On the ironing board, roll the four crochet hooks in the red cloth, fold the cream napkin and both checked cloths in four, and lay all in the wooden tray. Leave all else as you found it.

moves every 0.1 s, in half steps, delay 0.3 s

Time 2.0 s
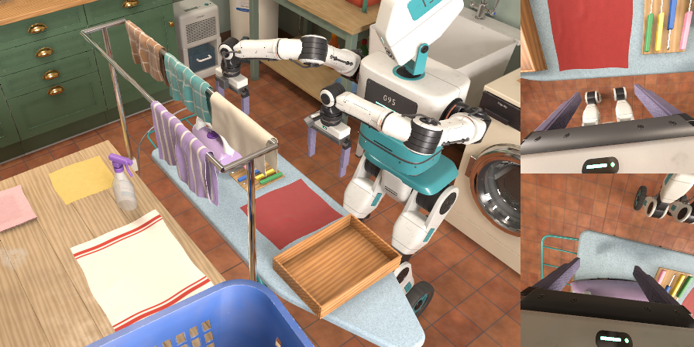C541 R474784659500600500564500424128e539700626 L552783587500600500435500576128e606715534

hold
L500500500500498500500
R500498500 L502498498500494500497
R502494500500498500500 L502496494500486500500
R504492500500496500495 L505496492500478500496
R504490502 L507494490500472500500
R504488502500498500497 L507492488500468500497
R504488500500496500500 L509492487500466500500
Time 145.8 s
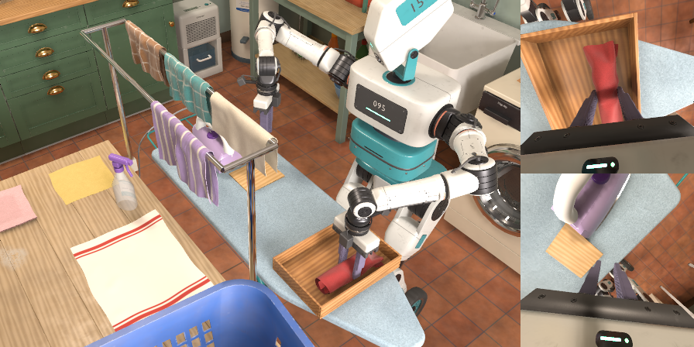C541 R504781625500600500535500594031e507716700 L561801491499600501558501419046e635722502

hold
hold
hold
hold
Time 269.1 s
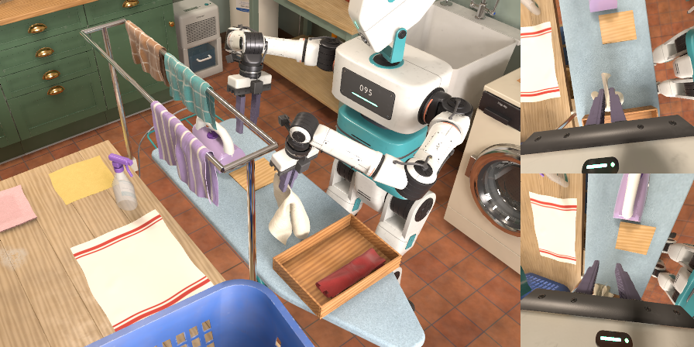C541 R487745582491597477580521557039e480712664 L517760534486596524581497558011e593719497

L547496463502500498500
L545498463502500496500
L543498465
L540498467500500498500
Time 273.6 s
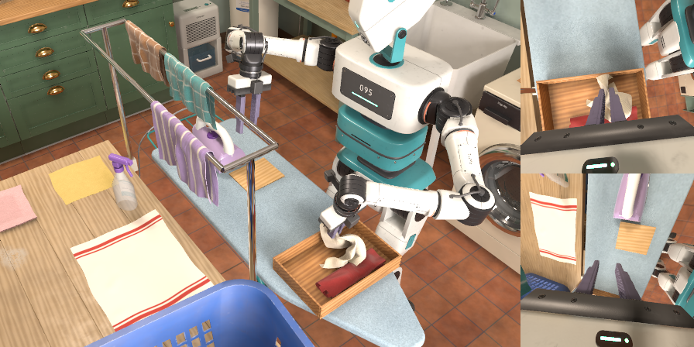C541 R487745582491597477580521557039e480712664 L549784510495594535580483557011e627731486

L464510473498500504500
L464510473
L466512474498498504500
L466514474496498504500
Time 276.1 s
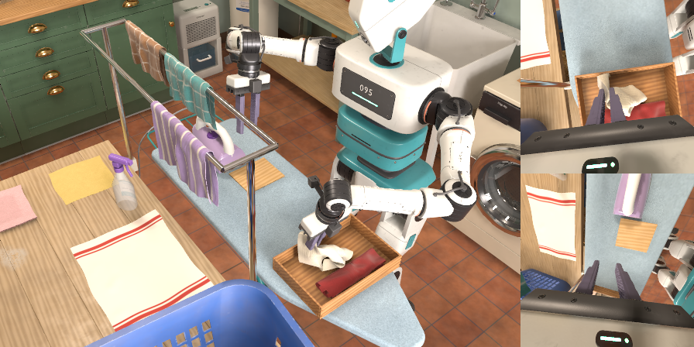C541 R488746582495596472580521557039e481714668 L534779498486595527581496558011e618728487

R504506502492498493504 L523430522500500506500
R504508502492498493500 L521430522500500506500
R504510502492498493506 L518430523500500506500
R502510502492500493500 L517434521498502506500
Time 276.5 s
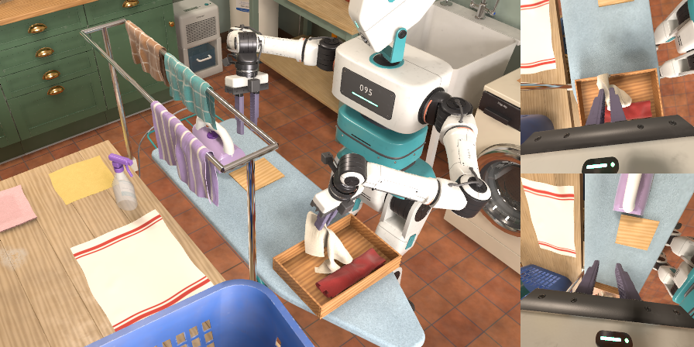C541 R488747583500594467579520557039e482716673 L540764503481595525581500559011e624723486

R502510502492498493500 L513438521498502506500
R504510504493498491500 L508444525500500504500
R504510504493498491503 L500450530502500504500
R502510502492498493500 L487452543502500504500
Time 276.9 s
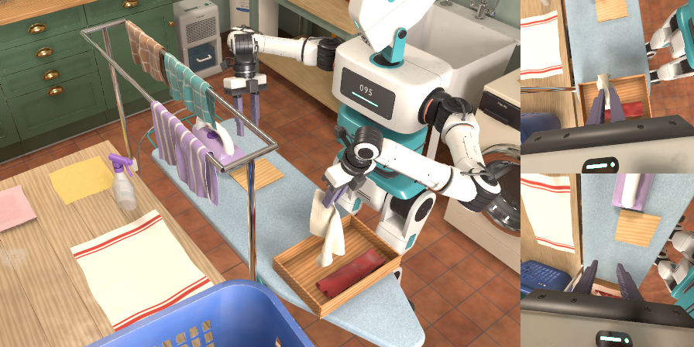C541 R489749583505592461580520557045e483718678 L544749508476594524581506558011e627717485

R502512502490498493500 L474454554500500504500
R504512502491498491500 L465462564500500504500
R504512502491498491500 L461470567502500504500
R502512502491498491500 L461482563504500504500
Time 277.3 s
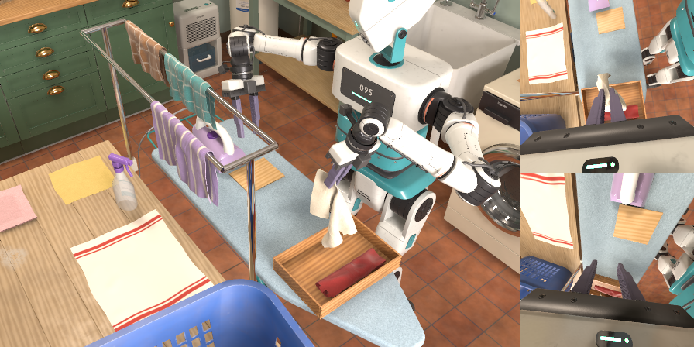C541 R490751584510589456580519557048e485720683 L544737515473593524581508558011e625712486

R502512502491496491500 L462494559504502504500
R502512502490498493500 L462500559504502504500
R504512502488498493500 L462500559506500504500
R504510504490498493500 L462500555
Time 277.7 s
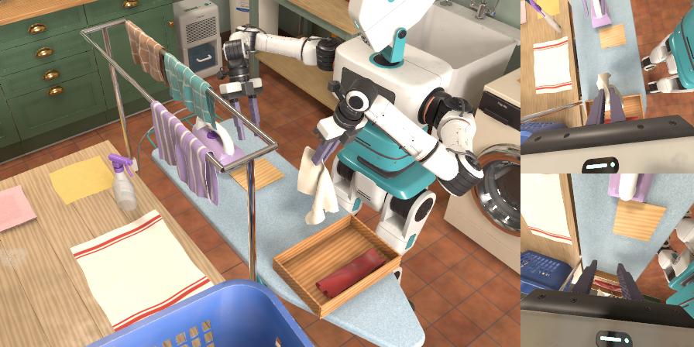C541 R490754585517585450580517557048e487722688 L536730529471592524581510558011e614708488

R502508502492498493500 L467500548504500502500
R502506500494498496500 L476500532
R500504500496500498500 L485500519502500502500
hold
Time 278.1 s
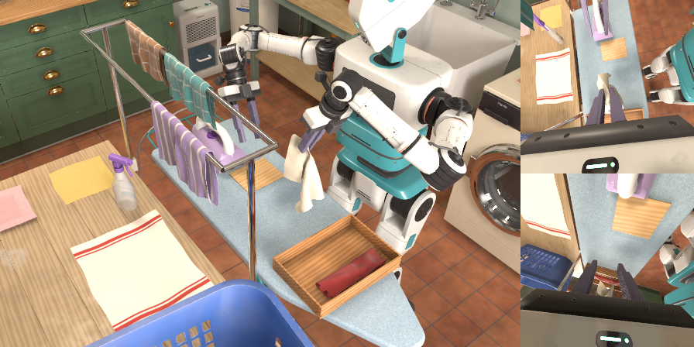C541 R491756585522580444580518557048e490723694 L527730542469591527581510558011e605706492

hold
L500500500
hold
L500500500
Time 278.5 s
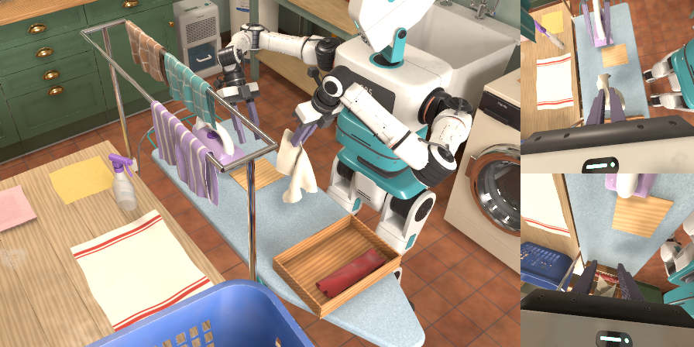C541 R491757585525577442580517557048e491724695 L523730547468590528581510558011e601706494

hold
hold
hold
hold
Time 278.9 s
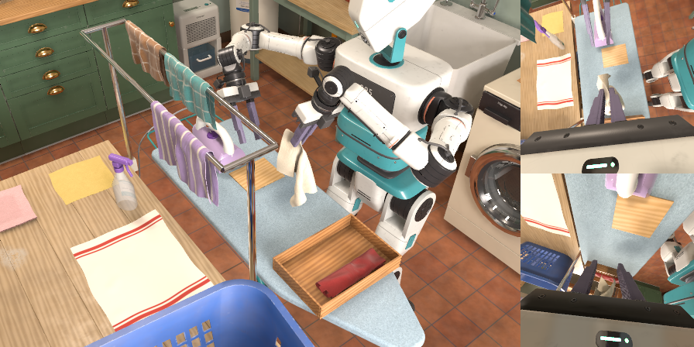C541 R491757585525577442580517557048e491724695 L523730547468590529581511558011e601706494

hold
hold
hold
hold
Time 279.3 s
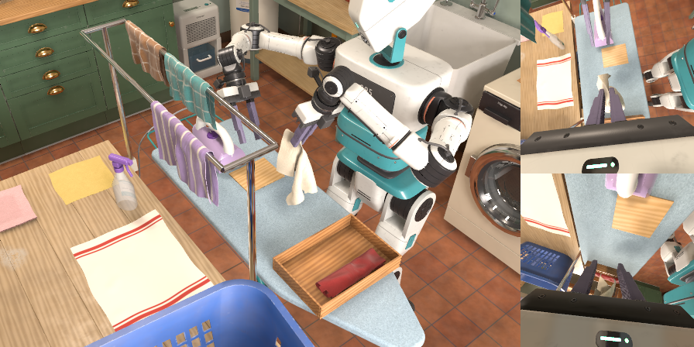C541 R491757585525577442580517557048e491724695 L523730547468590529581511558011e601706494

hold
hold
hold
hold
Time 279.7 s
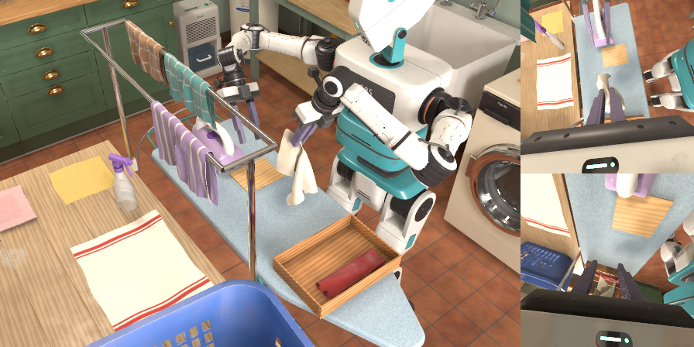C541 R491757585525577442580517557048e491724695 L523730547468590529581511558011e601706494

hold
hold
hold
hold
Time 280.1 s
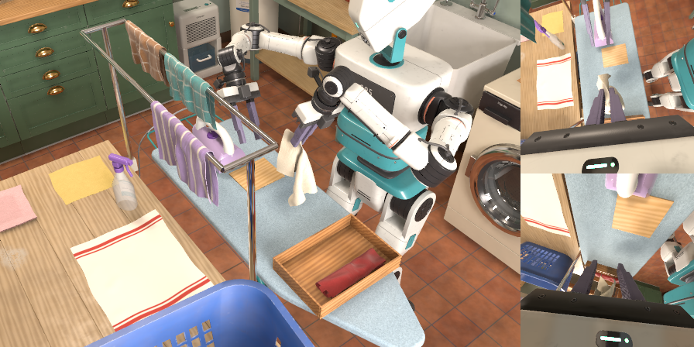C541 R491757585525577442580517557048e491724695 L523730547468590529581511558011e601706494

hold
hold
hold
hold
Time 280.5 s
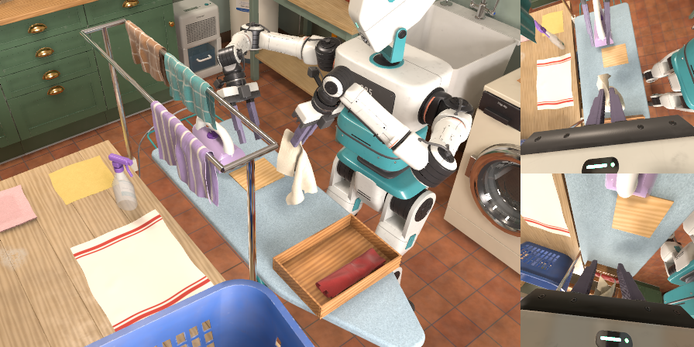C541 R491757585525577442580517557048e491724695 L523730547468590529581511558011e601706494

hold
R503494492500498498500
R503486482498496496500
R506478468497496492500
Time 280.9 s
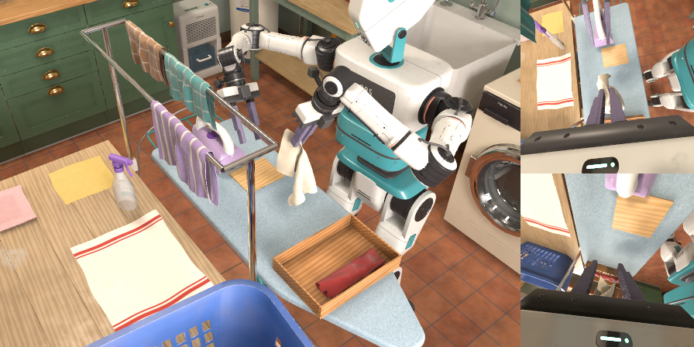C541 R491757585525577442580517557048e491724695 L523730547468590529581511558011e601706494

R511472455495494488497
R514468443493492485500
R516468437491490483500
R520474437491490481500
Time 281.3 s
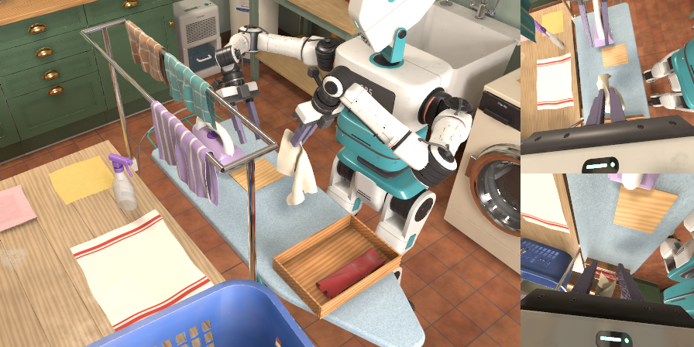C541 R492754581529576441580515559048e489725691 L523730547468590528581511558011e601706494

R522480441491490481500
R526486446489490483496
R532490448489490483494
R533494452491492483500
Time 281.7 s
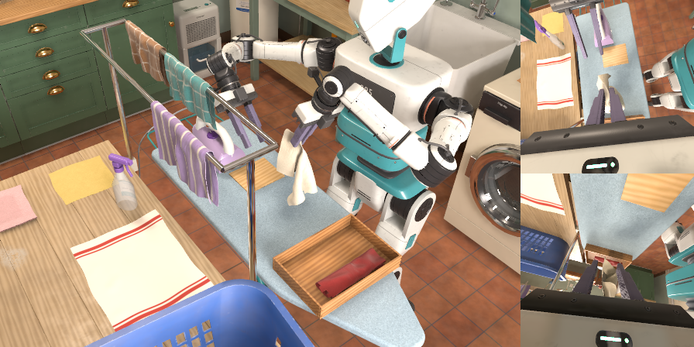C541 R496748568543568440576508564045e483727677 L523730547468590528581511558011e601706494

R535498454493494485500
R537510457495496490500
R537520461496498494497
R534528466496498496500
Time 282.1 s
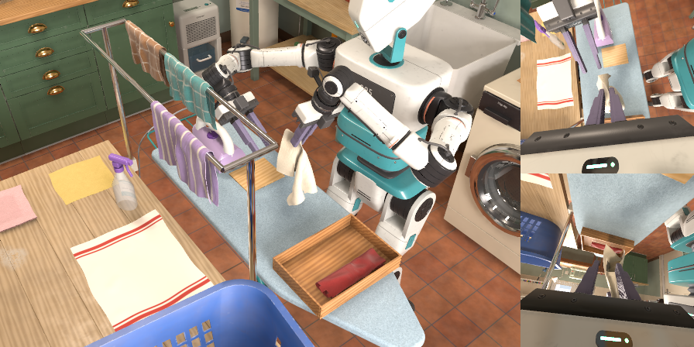C541 R502745556556557440572503569039e481731666 L523730547468590528581511558011e601706494

R532532472498498496500
R523524482498500496500
R513516489
hold
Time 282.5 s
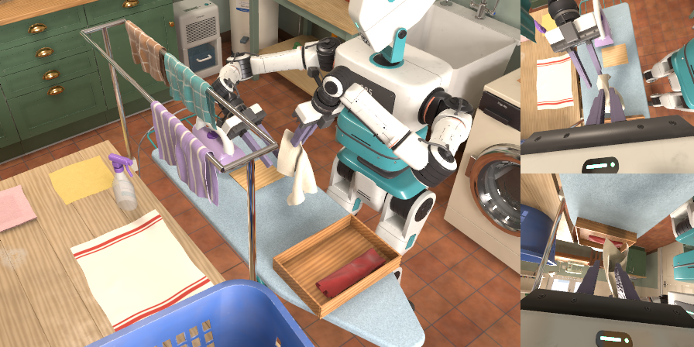C541 R511749548561552440570501571036e481735660 L523730547468590529581511558011e601706494

hold
hold
R500500500
hold
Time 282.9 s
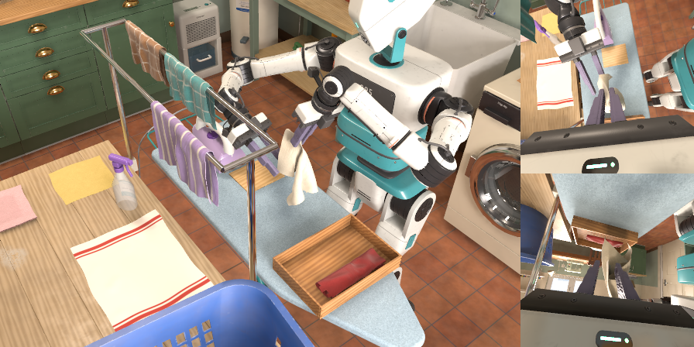C541 R514753545562550439570500571036e482738658 L523730547468590529581511558011e601706494

hold
hold
hold
hold
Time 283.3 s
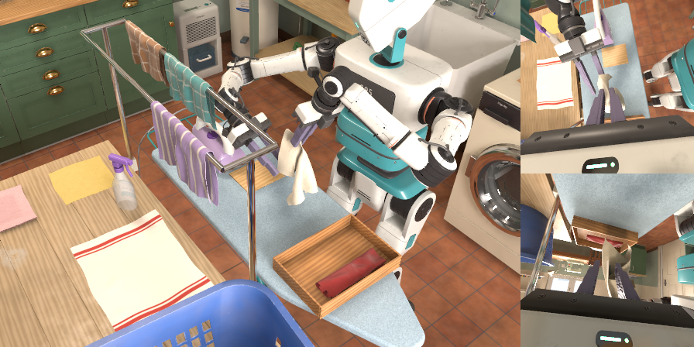C541 R514753545562550439570500571036e482738658 L523730547468590529581511558011e601706494

hold
R500500500500500500493
hold
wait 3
R500500500500500500493
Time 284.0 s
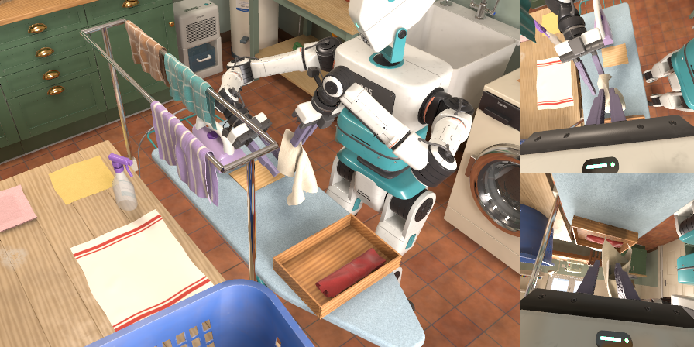C541 R514753545562550439570500571036e482738658 L523730547468590529581511558011e601706494

hold
R500500500500500500493
hold
R500500500500500500494
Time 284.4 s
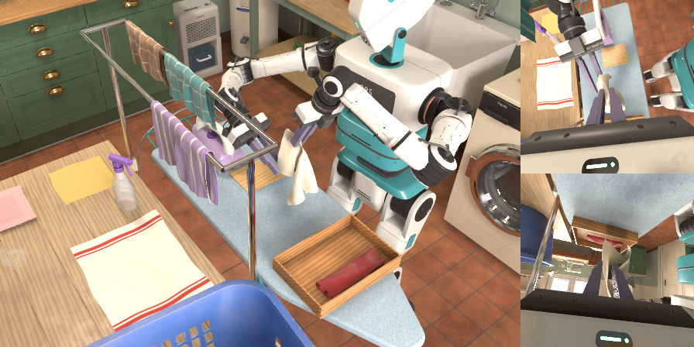C541 R514753545562550439570500571022e482738658 L523730547468590529581511558011e601706494

hold
R500500500500500500497
hold
R500500500500500500497
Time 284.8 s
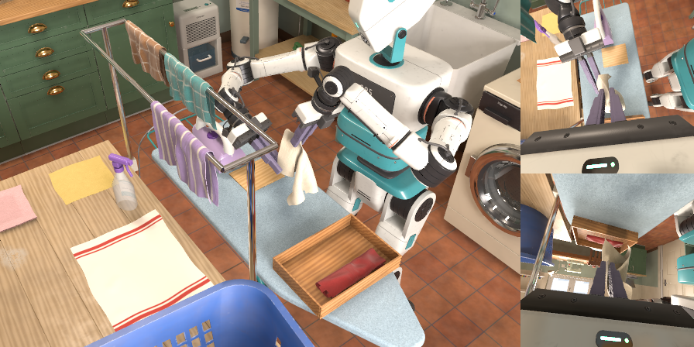C541 R514753545562550439570500571008e482738658 L523730547468590529581511558011e601706494

hold
hold
R500500500500500500504
hold
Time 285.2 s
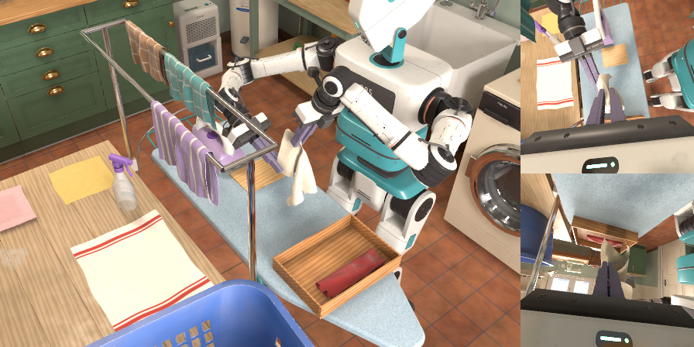C541 R514753545562550439570500571002e482738658 L523730547468590529581511558011e601706494

hold
hold
hold
hold
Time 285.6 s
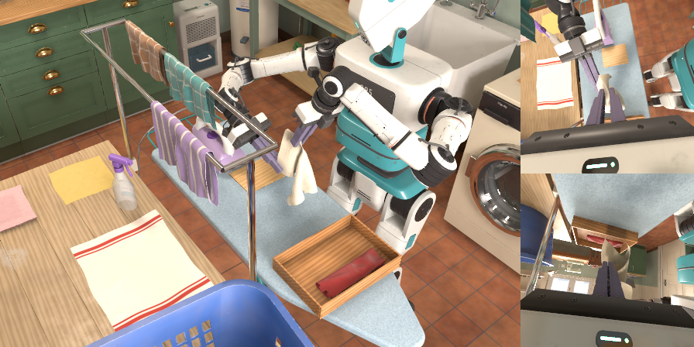C541 R514753545562550439570500571002e482738658 L523730547468590529581511558011e601706494

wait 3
R498494504 L502498498
R495486508502500504500 L504494494502500502500
R491474513503502508500 L509490491504500502500
R489464519505504508500 L511488487504500502500
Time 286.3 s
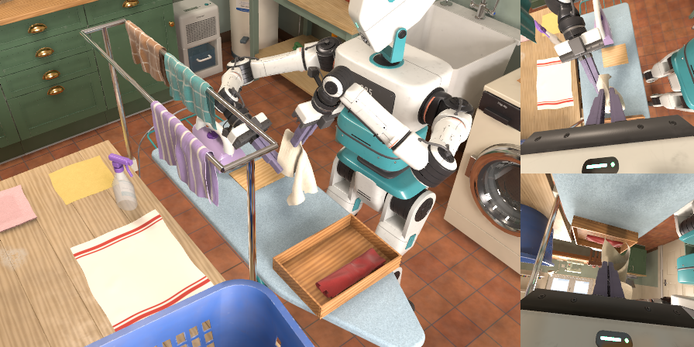C541 R514753545562550439570500571002e482738658 L523730547468590529581511558011e601706494

R488454525507504511500 L513486485506502504500
R488448527507504513500 L513484485506502504500
R490444525509504515500 L511486487506500504500
R490444523509504515500 L507490490506500504500
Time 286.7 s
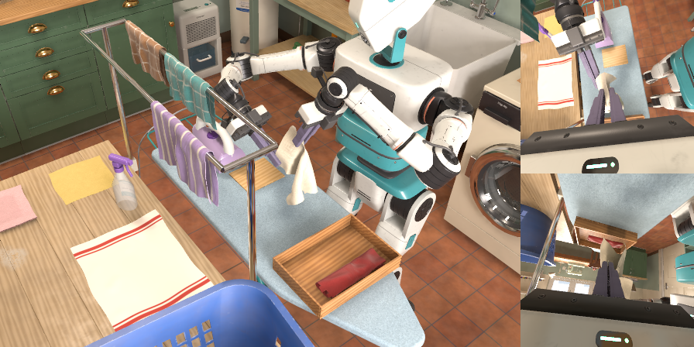C541 R512748548558554440571502570002e481733660 L525728545466589530581511558011e604706492

R493446520511506515500 L502494494508502505500
R495446520513510517500 L500496496510502505500
R497444520515512517500 L502496498510500507500
R499444520515512517500 L502496500510500507500
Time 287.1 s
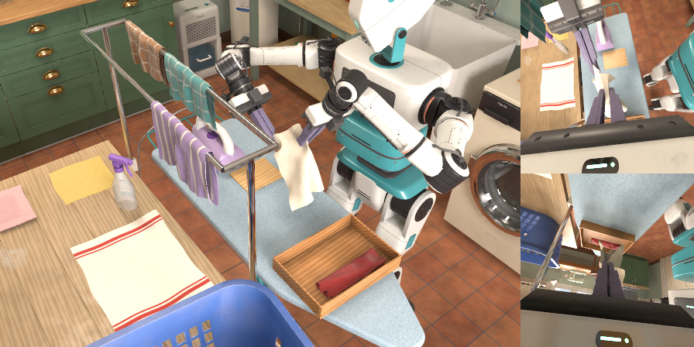C541 R510736553550564441573505568002e480724661 L527725543463586535581511558011e608708490

R499450516513512515500 L502496500508502507500
R501458514511510513500 L500498498508502505500
R499470510507506509500 L500500498506500502500
R500480506504504506500
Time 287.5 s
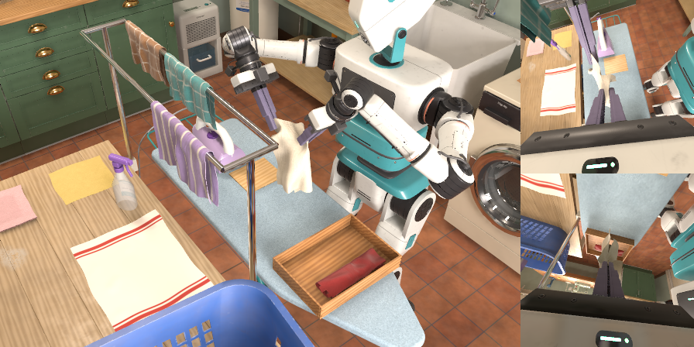C541 R509723557536576445578508562002e480712658 L527724542459581542581511558011e611712489

L500502500500500500500
hold
hold
hold
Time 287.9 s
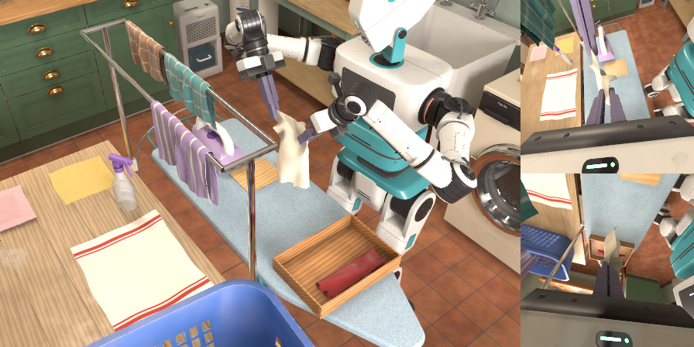C541 R509717560527582449581510558002e481704655 L527723542457578545581511558011e613714488

hold
hold
hold
L500500500500500500500
